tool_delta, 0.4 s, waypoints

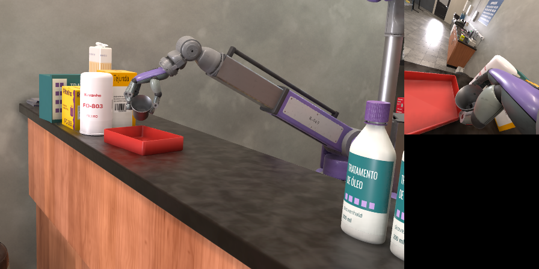R -175 209 1462, -13 99 -10, -99 -14 -3, 50, tips 16 13 123, 21 81 123, 4 76 123, -12 72 119, -27 75 108. Camera 1520, 1 19 98, 100 -5 0

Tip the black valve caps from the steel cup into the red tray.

R525496502497473496486t499512498i500496500m501491498r501500500l500500500
